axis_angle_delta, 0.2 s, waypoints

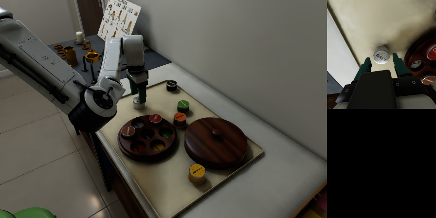R 746 33 914, 0 0 -100, 0 -100 0, 63. Base. Camera 419 -669 1469, 42 65 -63, 84 -54 0

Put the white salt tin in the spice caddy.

position: 0.0 0.0 -2.0; rotation: 0.87 -0.38 0.33 0.1; gripper: 3.8
base: 0.0 0.0 0.0
